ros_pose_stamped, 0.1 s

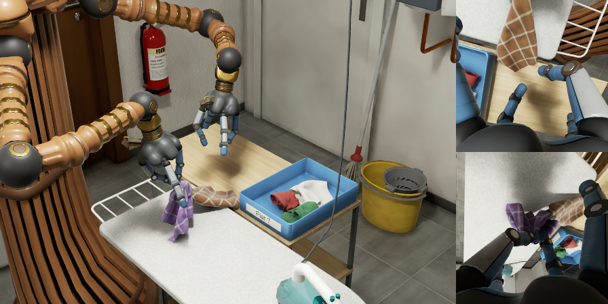R 512 -148 1050, 16 15 -98, 71 67 21, 0, tips 0 6 171, 115 0 177, 11 16 183, -116 0 177. L 545 119 1052, -11 -29 -95, -82 -51 25, 39, tips 0 30 179, 139 0 161, 0 -29 178, -140 0 160. Base. Camera 1269 -1575 2124, -32 80 -52, 93 36 -2
right_pose: {position: {x: 0.5119, y: -0.1478, z: 1.0505}, orientation: {x: 0.391, y: 0.914, z: 0.099, w: 0.044}}
right_gripper: {position: 0.0000}
right_thumb: {thumb_x: 0.0000, thumb_y: 0.0064, thumb_z: 0.1708}
right_index: {index_x: 0.1155, index_y: -0.0001, index_z: 0.1773}
right_middle: {middle_x: 0.0107, middle_y: 0.0160, middle_z: 0.1834}
right_ring: {ring_x: -0.1159, ring_y: 0.0000, ring_z: 0.1769}
left_pose: {position: {x: 0.5453, y: 0.1194, z: 1.0522}, orientation: {x: 0.869, y: -0.469, z: 0.021, w: 0.155}}
left_gripper: {position: 0.0392}
left_thumb: {thumb_x: 0.0000, thumb_y: 0.0295, thumb_z: 0.1787}
left_index: {index_x: 0.1387, index_y: -0.0002, index_z: 0.1612}
left_middle: {middle_x: 0.0003, middle_y: -0.0292, middle_z: 0.1785}
left_ring: {ring_x: -0.1402, ring_y: 0.0001, ring_z: 0.1604}
base: {forward: 0.0000, left: 0.0000, turn_left: 0.000}

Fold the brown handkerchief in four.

right_pose: {position: {x: 0.5147, y: -0.1491, z: 1.0830}, orientation: {x: 0.391, y: 0.914, z: 0.098, w: 0.043}}
right_thumb: {thumb_x: 0.0000, thumb_y: 0.0166, thumb_z: 0.1630}
right_index: {index_x: 0.1151, index_y: 0.0000, index_z: 0.1775}
right_middle: {middle_x: -0.0003, middle_y: -0.0305, middle_z: 0.1493}
right_ring: {ring_x: -0.1156, ring_y: 0.0000, ring_z: 0.1774}
left_pose: {position: {x: 0.5494, y: 0.1257, z: 1.0584}, orientation: {x: 0.847, y: -0.504, z: 0.054, w: 0.161}}
left_gripper: {position: 0.0395}
left_thumb: {thumb_x: 0.0000, thumb_y: 0.0296, thumb_z: 0.1787}
left_index: {index_x: 0.1400, index_y: -0.0002, index_z: 0.1601}
left_middle: {middle_x: 0.0003, middle_y: -0.0294, middle_z: 0.1784}
left_ring: {ring_x: -0.1411, ring_y: -0.0005, ring_z: 0.1595}
